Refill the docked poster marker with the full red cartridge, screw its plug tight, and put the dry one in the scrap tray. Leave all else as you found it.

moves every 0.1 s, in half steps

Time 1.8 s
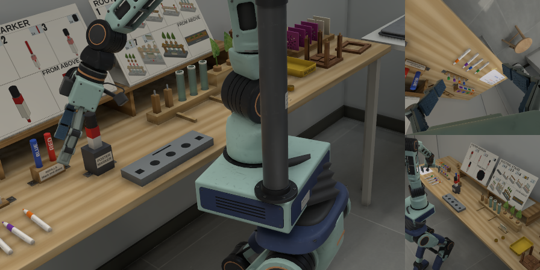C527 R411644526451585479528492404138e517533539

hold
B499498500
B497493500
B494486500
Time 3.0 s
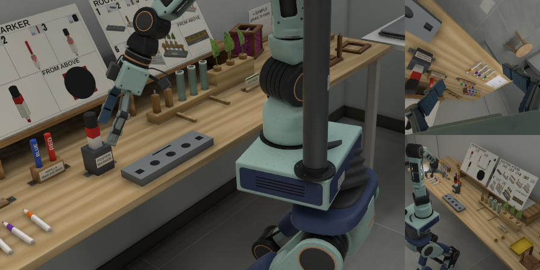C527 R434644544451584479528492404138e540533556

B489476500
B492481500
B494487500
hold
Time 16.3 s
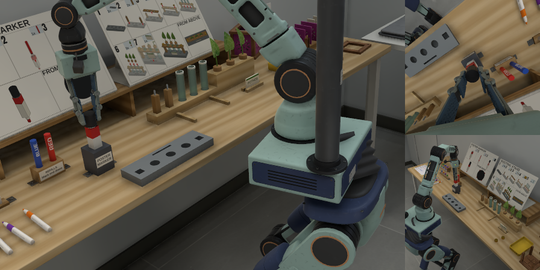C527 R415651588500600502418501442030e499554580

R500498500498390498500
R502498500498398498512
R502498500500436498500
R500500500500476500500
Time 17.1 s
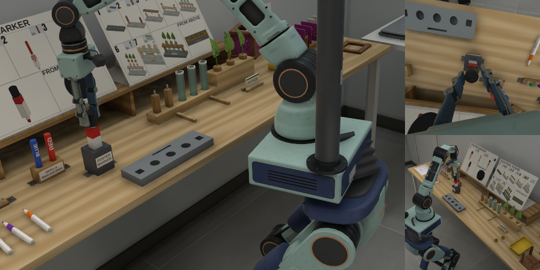C527 R415651588500600502461502408043e499556585

R500500498500594500500
R500500500502610500500
R500500502502610500500
R500500500502608502500
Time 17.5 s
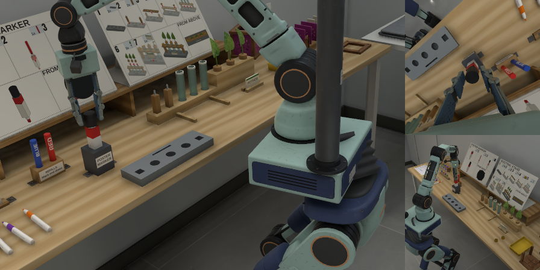C527 R415651588501600502410502456043e498555581

R500500500502608502500
R500500500502610502500
R500500500502610500500
R500500500502610500500
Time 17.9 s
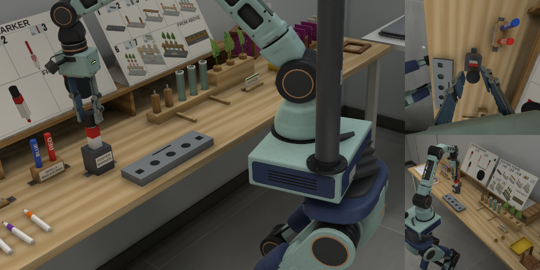C527 R415651588501600502412500547043e498554575

R500500500502608502500
R500500500502610502500
R500500500502610500500
R500500500502612500500
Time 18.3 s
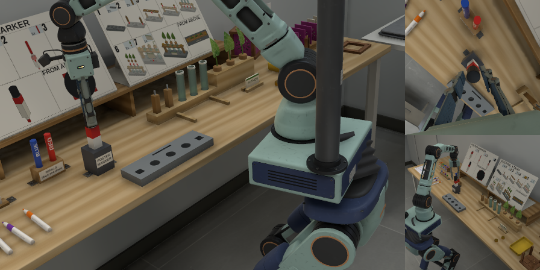C527 R415651588501600502475498597043e497554571

R500500500502610502500
R500500500502610502500e495502471
R500502500500610502500
R500502500502608502500
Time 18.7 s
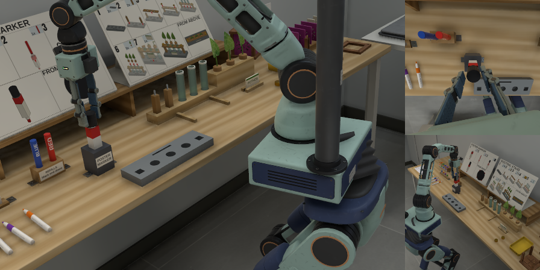C527 R415651588500600502555498584043e496554565

R502500502502608500500
R500500498502610500500
R500500500502610502500
R500500500502608502500
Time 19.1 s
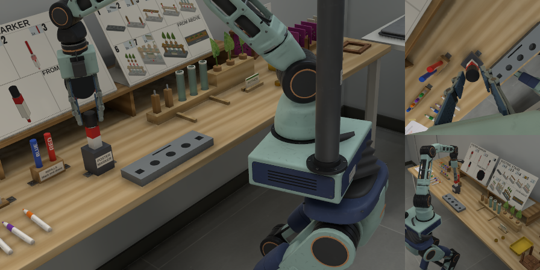C527 R415651588501600502599499515043e494555560

R500500502502602502500
R498502500502562500500
R500500500500522500500
hold
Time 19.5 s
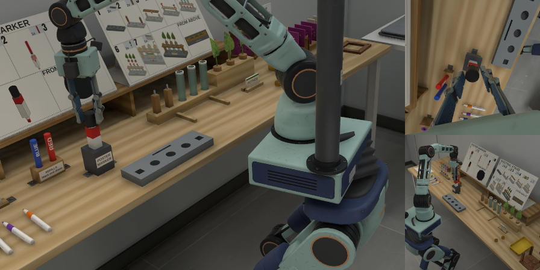C527 R415651588501600502597500476043e493556557

R502500500500498500478
hold
hold
hold
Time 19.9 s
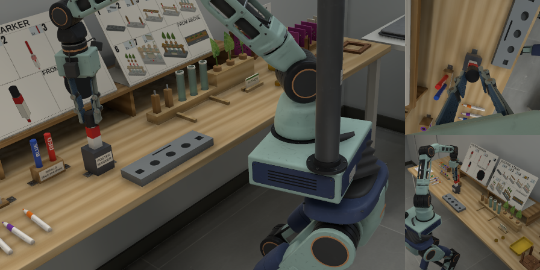C527 R415651588501600502597500477031e493556557

hold
hold
R500500500500492500500
R500500500500454500500
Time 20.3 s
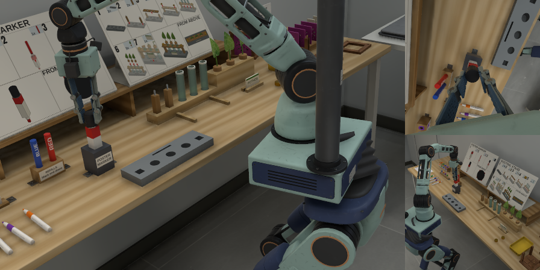C527 R415651588501600502598500480031e494556557

R500500500498414500500
R500500500498394498500
R498498500498390498500
R500498500498390498500
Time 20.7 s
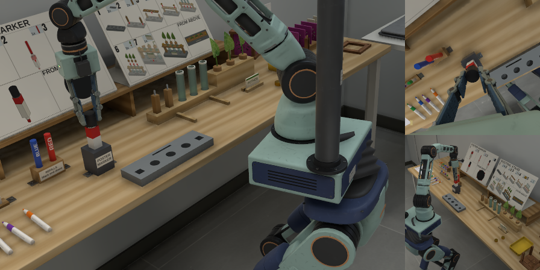C527 R415651588501600503580498559031e495554562

R500498500496390497500
R500498500496392497500e503498519
R500498498496392497500
R500498498498390498500
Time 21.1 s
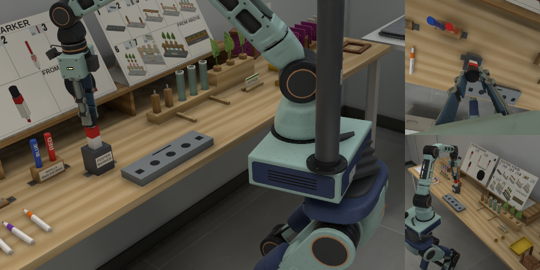C527 R415651588501600502521497598031e496554566

R500498498498390498500
R500498498496388497500
R500498500496390497500
R502500498496390497500
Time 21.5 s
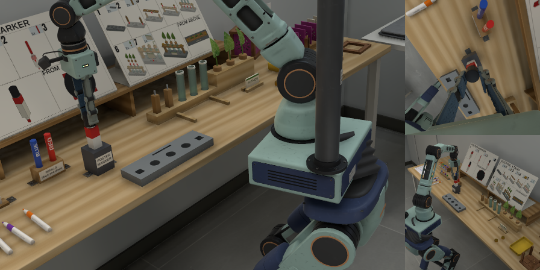C527 R415651588501600503433498575031e497554572

R502500498496392497500
R502500498498390498500
R500500498498392498500
R500498500496388497500
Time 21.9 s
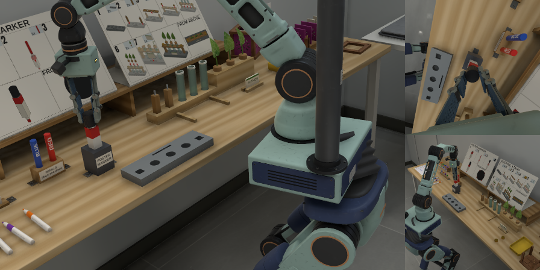C527 R415651588500600503401500512031e498554577

R502498500497388495500
R502498500498392498500
R502500498498390498500
R500500500498388498500e499506518
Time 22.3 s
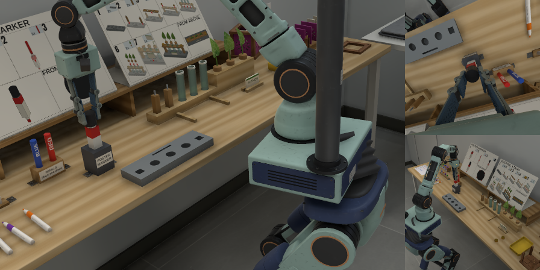C527 R415651588500600502425502434031e499555582

R500500500498398498511
R500500500500436498500
hold
hold
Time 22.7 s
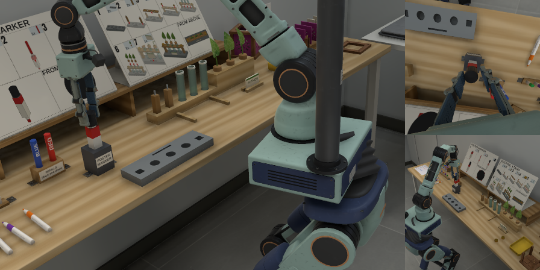C527 R415651588501600503465503406042e499555585

R500500500500508500500
R500500500500546500500
R500500500500588502500
R500500500502606502500
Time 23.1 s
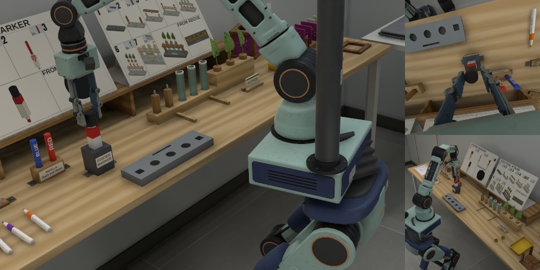C527 R415651588501600502429502430042e499555583

R502500500502610502500
R500500500502612502500
R500500500500608500500
R498500500500612500500
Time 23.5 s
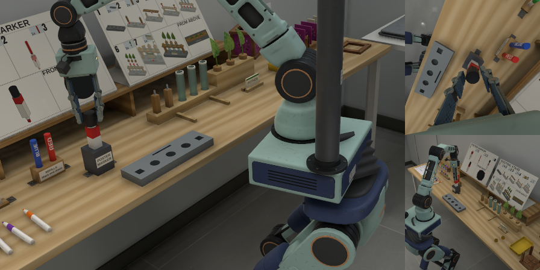C527 R415651588501600501400501506042e498554578

R500500500502612502500
R500500500504610503500
R500500500502608500500
R500500500500608500500
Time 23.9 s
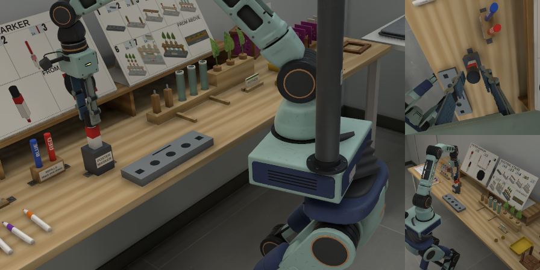C527 R415651588501600502437499578042e497554573

R502500500502612502500
R500500500502610502500
R500500500502608500500
R500502502502610500500
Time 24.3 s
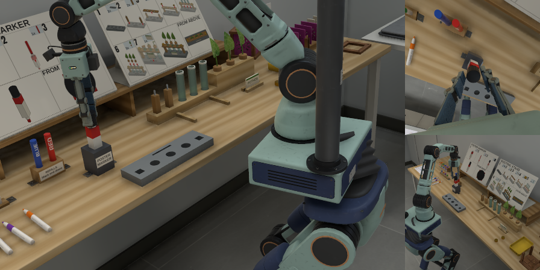C527 R415651588501600502517498599042e496554568

R500500500502610502500
R500500500502608502500
R500500500502610502500
R500500500502610502500e493506470
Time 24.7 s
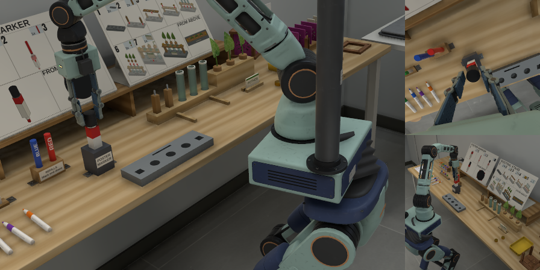C527 R415651588500600502584499554042e495554563

R502500500502610500500
R500502500500610500500
R500502502502600502500
R500500502502564502500
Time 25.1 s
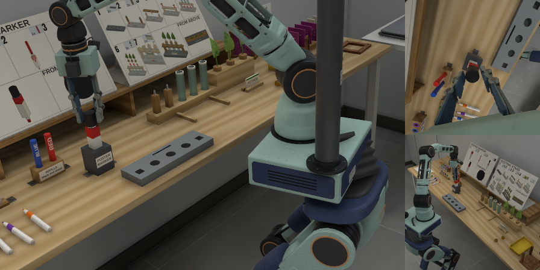C527 R415651588501600502598500481042e494556557

hold
R500500500
R500500500500498500478
hold
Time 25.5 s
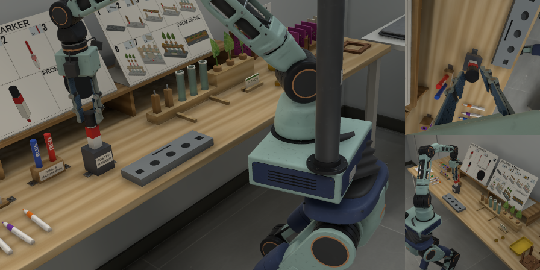C527 R415651588500600502597500477041e494556557

R500500500500500500500
hold
hold
hold
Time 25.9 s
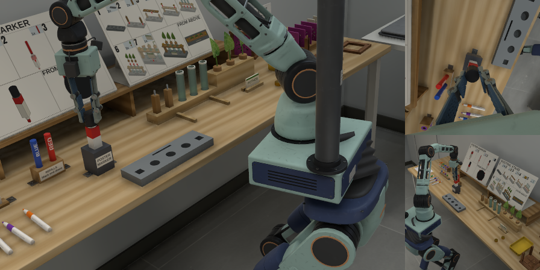C527 R415651588500600502597500477031e494556557

hold
hold
R500500500500454498500
R500500500498408498500
R500500500498392498500
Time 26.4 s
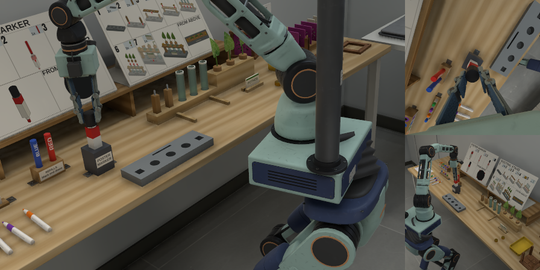C527 R415651588501600503600499500030e494555559

R500500500498392498500
R500500500498392498500
R500500500498390498500
R500500500498392498500
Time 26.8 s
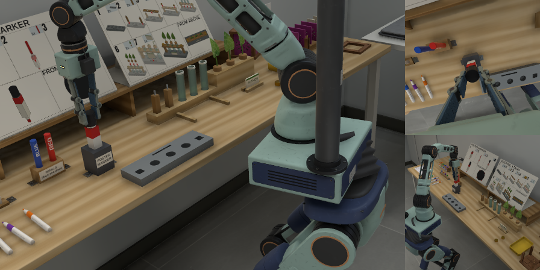C527 R415651588500600503560498580030e496554564

R500500498498394498500
R500500498498392498500
R500498498498394498500
R500498500498394498500e501502516
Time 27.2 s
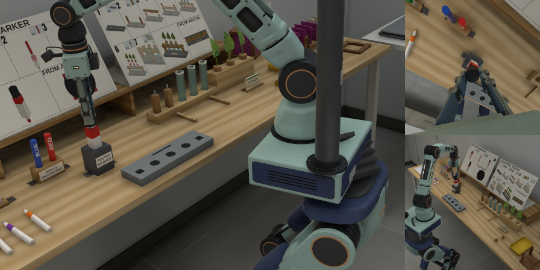C527 R415651588500600503493497600030e497553569

R500498500496390497500
R500496500498390498500
R500496498498394498500
R502496498498392498500
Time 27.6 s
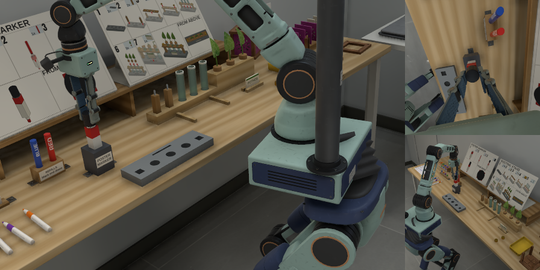C527 R415650588500600502416499554030e498554574

R502498500498392498500
R502498500498390498500
R500498500498394498500
R500498500499390496500
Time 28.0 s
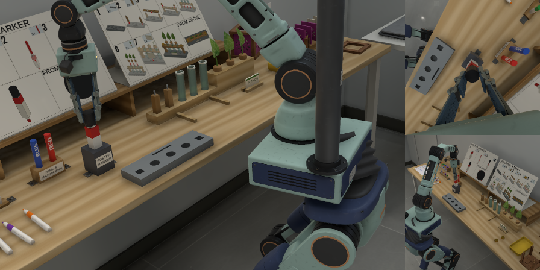C527 R415650588500600502401500486030e499554579

R500498500498392498500
R502500500498392498500
R502496500498400498500
R500484500500438498500
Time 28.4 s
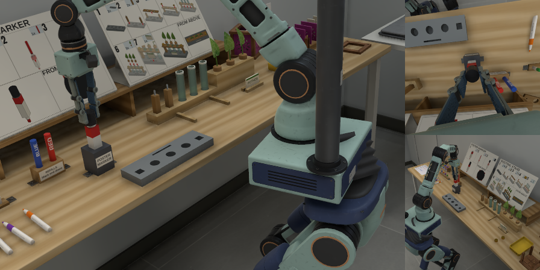C527 R415650588500600502442502418030e499555584

R500468500
R500462498500498500500
R500466498
R500480500
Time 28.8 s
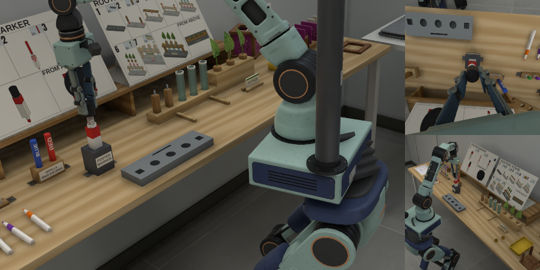C527 R415643588501600502458502409030e501554584

hold
hold
hold
R509494510500510500500
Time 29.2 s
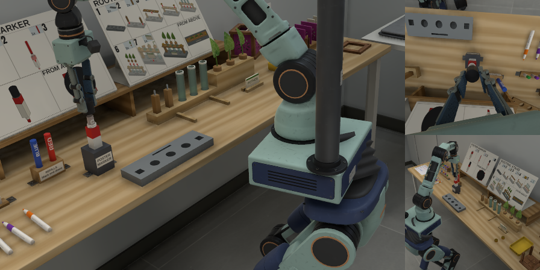C527 R415642588501600502458502409030e501554584

R520492524500522500500
R532500538500536502500
R541516545500552500500
R541546545500560500500
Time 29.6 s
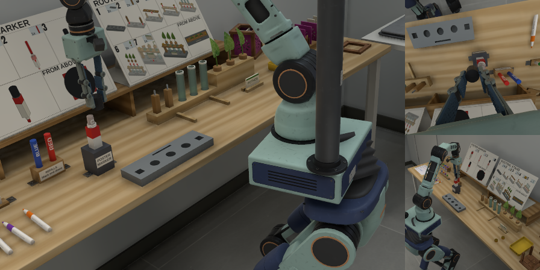C527 R422642595501600502435502424030e506551584

R538574541500564500500
R534588538500566500500
R534592538500566500500e489506504
R534592538502564500500
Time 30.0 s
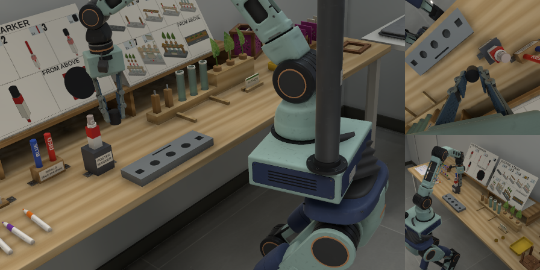C527 R430660604501600501407501464030e506551586

R533594536502564500500
R527590531502554500500
R520580524500542500500
R512562512500524500500
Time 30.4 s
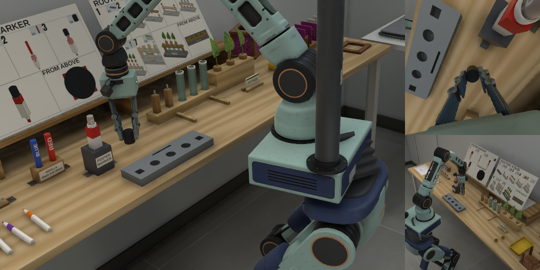C527 R435678610502600501400502501030e501556589

R505542505502510500500
R502522500
R500510500500500502519
R500504500
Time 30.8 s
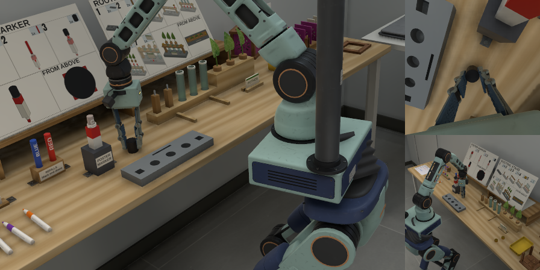C527 R436686611501600501400501509032e499558590

R500502500500500500500
hold
hold
hold
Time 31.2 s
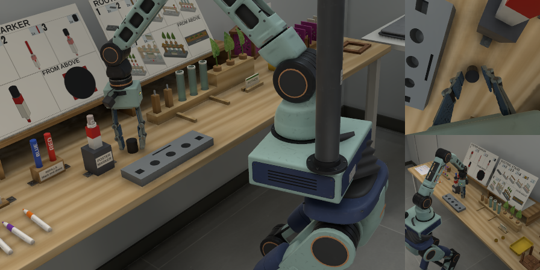C527 R436686611501600501400501509050e499558590

R500484500
R500466500500500500491
R498442498497504504500
R495428493493512507500
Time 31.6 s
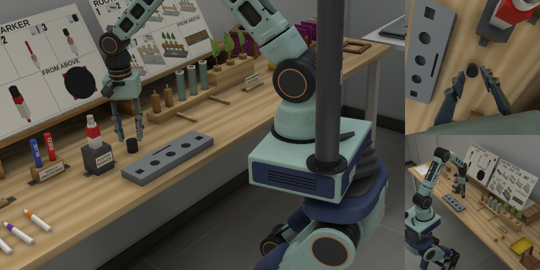C527 R436679611500600500400500510043e502555589

R490426486486524514500
R487440478478534521500
R484448473473540526500
R480450470471544530500
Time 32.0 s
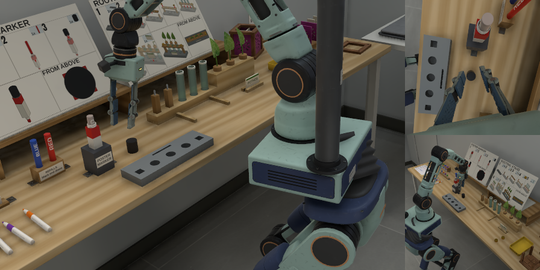C527 R433664606480597486409487538041e513548589

R480450470467546529500
R480452470463542526500
R480452470460540524500
R480452470456540523500
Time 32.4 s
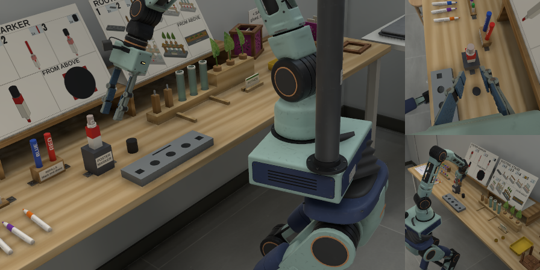C527 R429654600458587473426484565041e525543590

R480452470456538521500e533492507
R482456475458534520500e528494503
R487468480469524515500e519496505
R494480489480516511500
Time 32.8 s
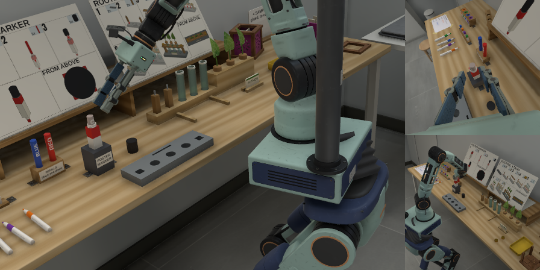C527 R425645594437569463448498585041e531542590

R497490495489508504500
hold
hold
hold
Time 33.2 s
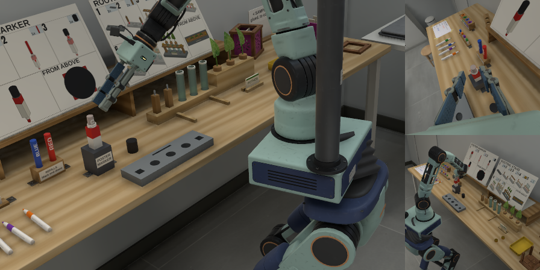C527 R425644594436567463450500586041e532541591

R494504497500498502500
R488510496499498504500
R479522493497500504500
R472528487
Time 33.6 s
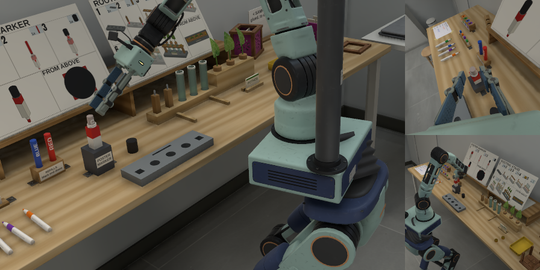C527 R422647593435565461449500586041e530543594

R470528483
R474524484
R484518489
R489510492
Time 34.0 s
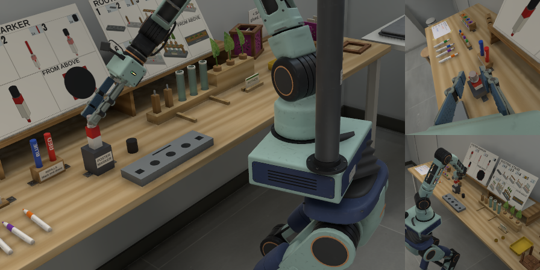C527 R417652590435565461449500586041e525547598

hold
R500500500
R500500502500500500467
hold
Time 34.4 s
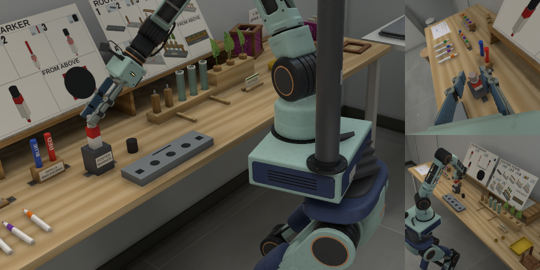C527 R416652590435565461449500586037e525547598

R500500500
hold
hold
hold
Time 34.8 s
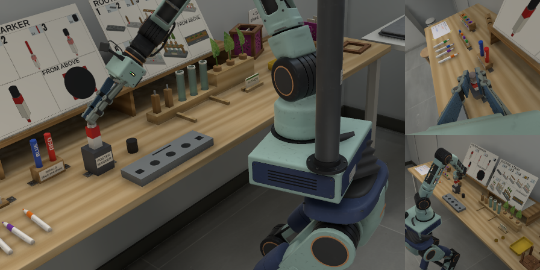C527 R416652590435565461449500586017e525547598

hold
hold
R500492500
R500478500
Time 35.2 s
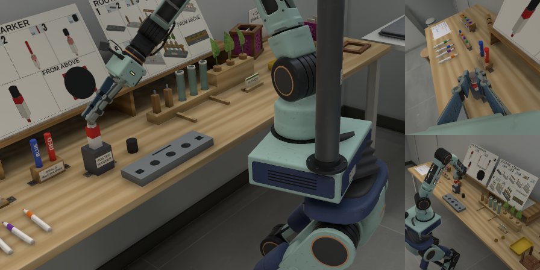C527 R417651590435565461449500586016e525547598

R502460500
R502446500
R500434500
R500432500
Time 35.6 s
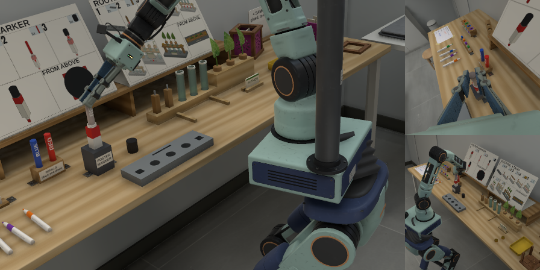C527 R417638590435565462449500586016e529542591

R500426500
R502422502
R512428512494506497500
R526446525489514492500
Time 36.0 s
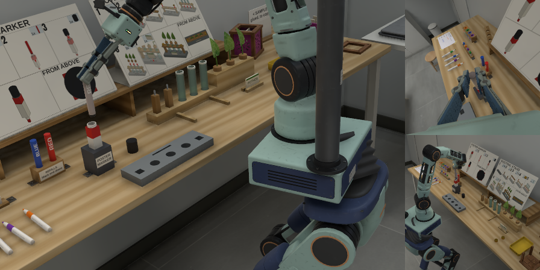C527 R419622591435565462452503588016e534538582

R546472542484526487500
R564496557479536480500
R575510565475540478500
R578514569471542477500
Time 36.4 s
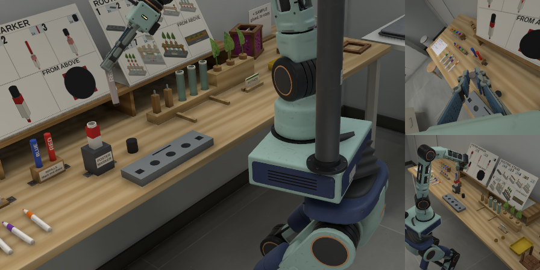C527 R433621604434569469479523595016e540536576

R576514567473544477500
R576516567475544478500
R580516570473546479500
R580516572473546481500
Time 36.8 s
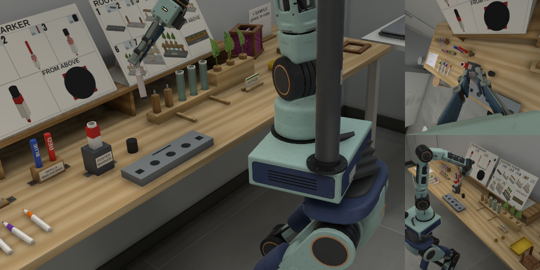C527 R451624619435573477517543589016e545535574

R578516569475546482500
R576514567475546482500
R576514567476548484500
R576514569476548486500
